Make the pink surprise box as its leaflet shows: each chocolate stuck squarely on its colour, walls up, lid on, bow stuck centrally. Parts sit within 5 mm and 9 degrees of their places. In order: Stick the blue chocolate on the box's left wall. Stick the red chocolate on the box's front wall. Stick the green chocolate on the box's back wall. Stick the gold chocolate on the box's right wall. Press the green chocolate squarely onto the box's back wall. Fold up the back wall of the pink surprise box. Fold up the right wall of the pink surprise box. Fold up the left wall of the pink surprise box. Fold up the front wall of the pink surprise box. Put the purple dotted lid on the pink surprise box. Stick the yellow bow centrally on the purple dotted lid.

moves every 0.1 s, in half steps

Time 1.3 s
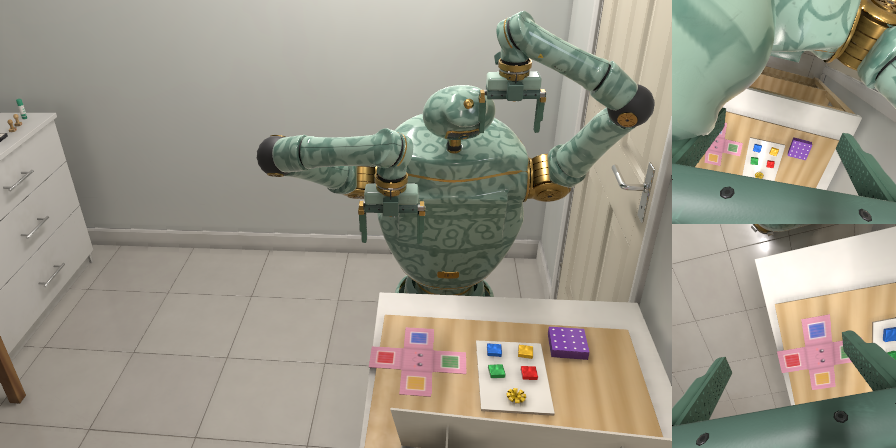C532 R518700542500600500599500488110e456660576 L587656584501600500599499488110e648638570

R500498502 L500500502
B500496500
B501485501
B502471502
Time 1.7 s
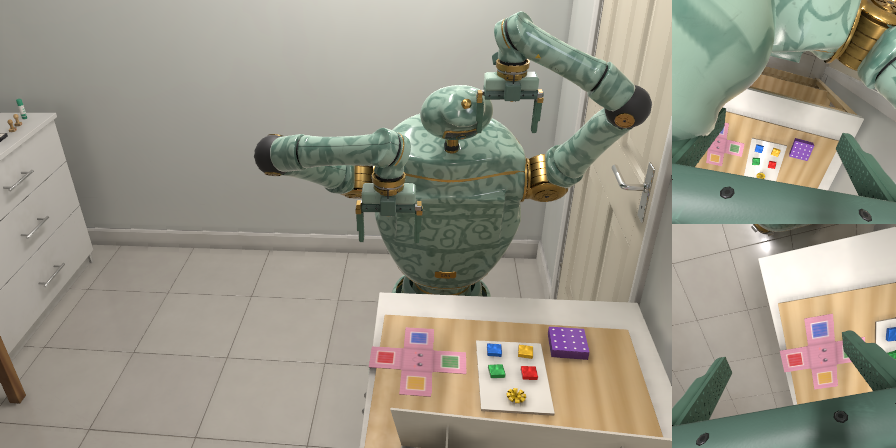C532 R515699542499600500599501488110e453660576 L584656584500600500599500488110e645639571

L492498501 B503459502
B503450503
B504444504
B504443504
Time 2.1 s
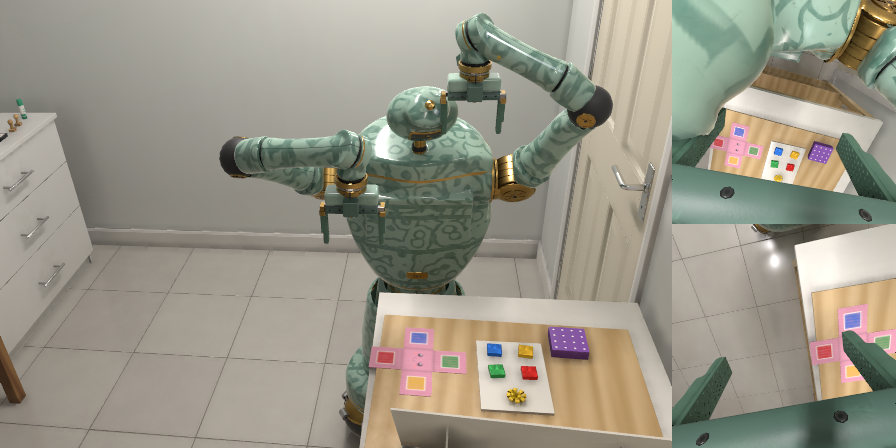C532 R494699543500600500599500489110e434660576 L563656585500600500599500489110e626639572

B504446503
R502500500 B503454502
B502465502
B501479501
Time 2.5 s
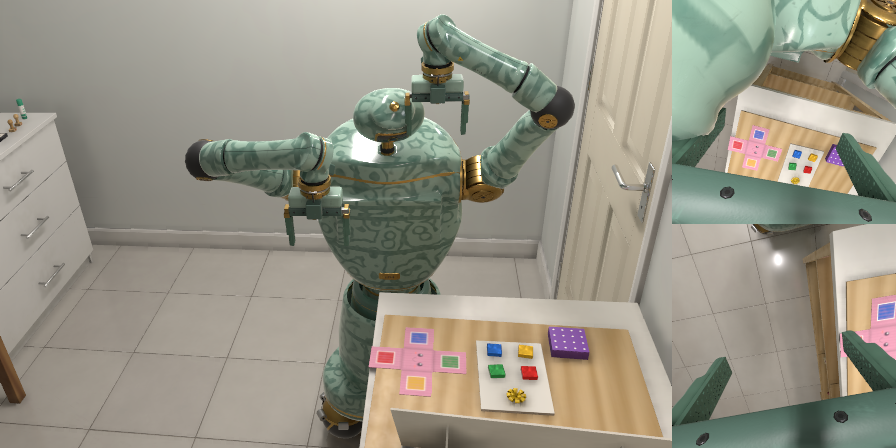C532 R478700543500600500599500490110e416660576 L546656586501600500599499490110e608638574

hold
hold
hold
hold
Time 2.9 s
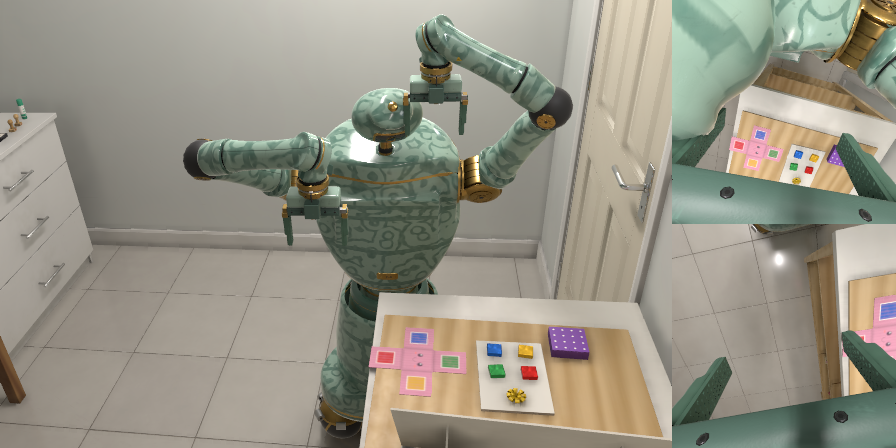C532 R476700543500600500599500490110e414660576 L545656586501600500599499490110e606638574

hold
hold
hold
hold
hold
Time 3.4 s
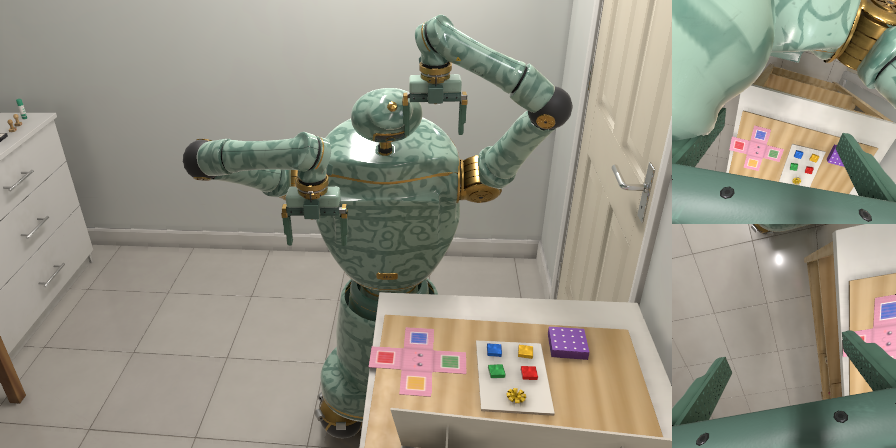C532 R476700543500600500599500490110e414660576 L545656586501600500599499490110e606639574

L506520480500488500500
L513544457500474502460
L522568429500462502460
L525584414500452500460
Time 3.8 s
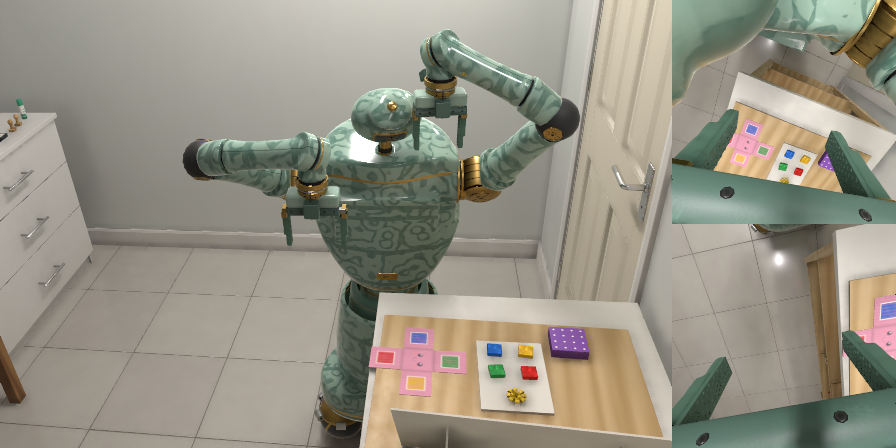C532 R476700543500600500599500490110e414660576 L547662580500600500600500502087e610645567

L527592408500448498478
L527592408500448500500
L527592408500446500500
L530592406498446500500
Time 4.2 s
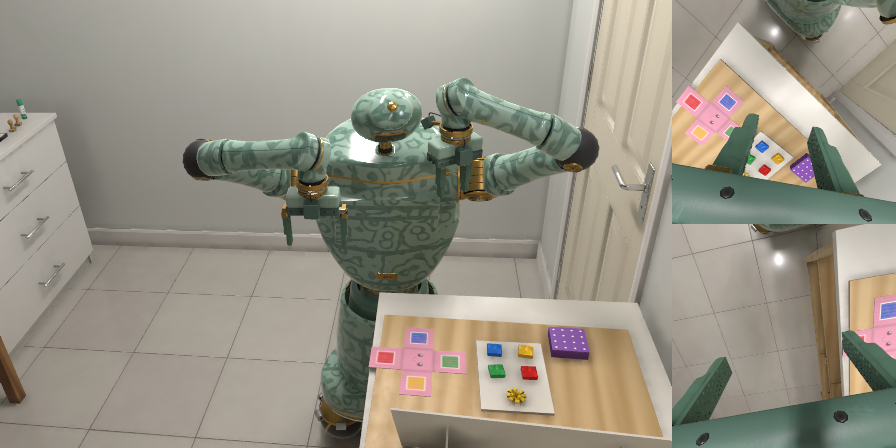C532 R476700543500600500599500490110e414660576 L554683558500600501590500543050e619660560

L528592406498446500500
L528592406498448500500
L528592406498448500500
L530590406498448500500
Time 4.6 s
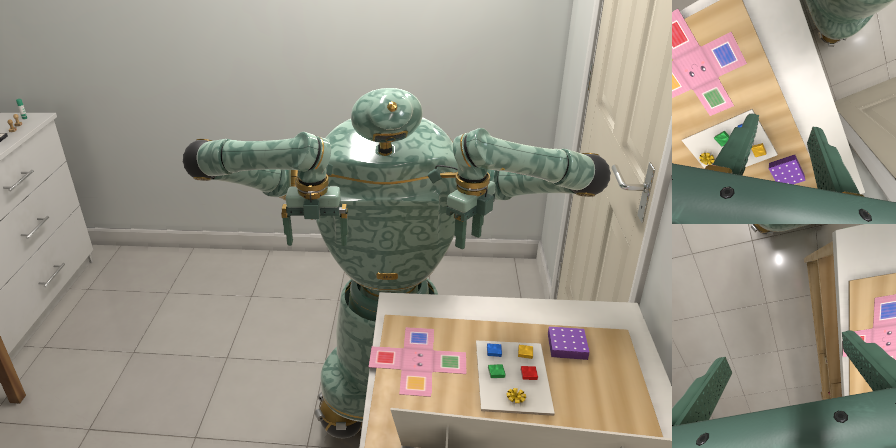C532 R476700543500600500599500490110e414660576 L560703539500600501568500573050e626673556

L530592404498446498500
L528592404498446498500e507564483
L528592406498446500500
L527588408498448500500
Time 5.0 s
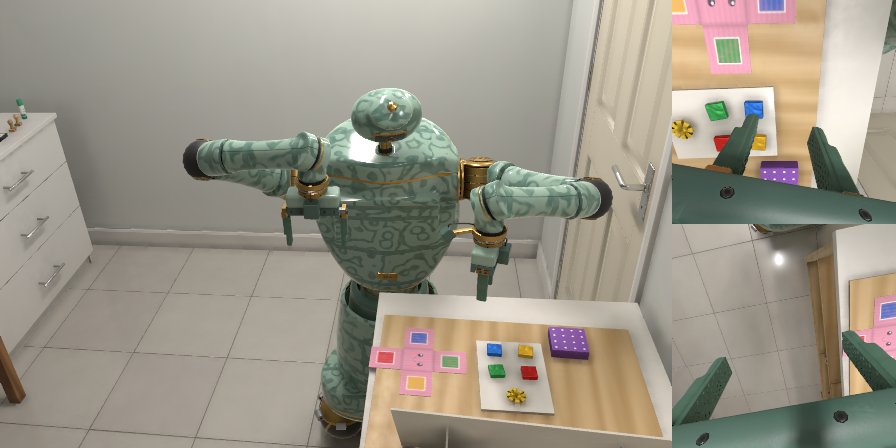C532 R476700543500600500599500490110e414660576 L566723519500600501535499594050e627686553

L524572424496458500500
L518552445496470500500
L510526471498482500500
hold
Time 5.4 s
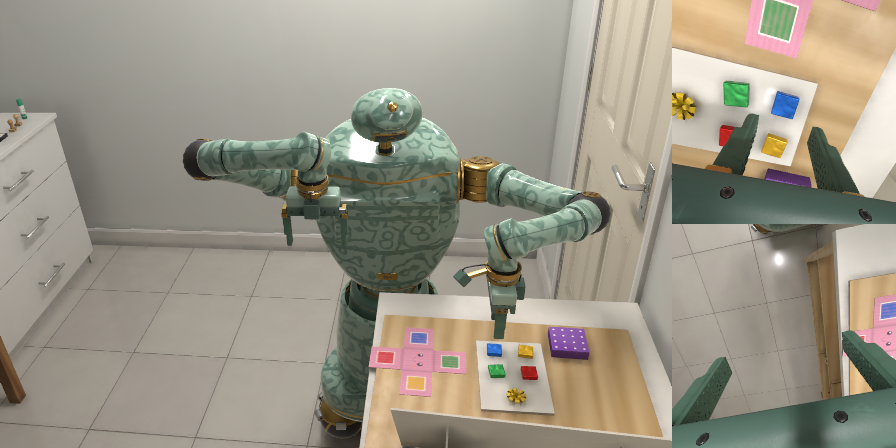C532 R476700543500600500599500490110e414660576 L570734507500600501512499599050e627692551

hold
L498498500
L500502500498502500500
L498520502498506500500
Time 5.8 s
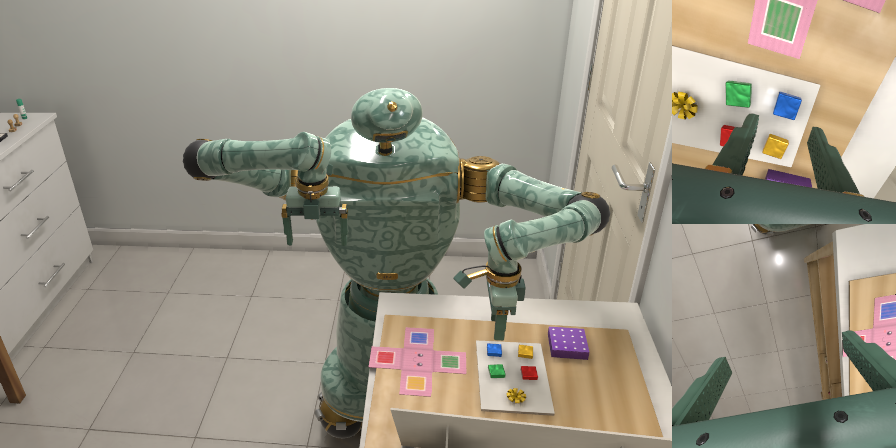C532 R476700543500600500599500490110e414660576 L570735506500600500512500599050e626693551

L498540506500508500500
L498558506500510500500
L500566506500510500500
L500552504
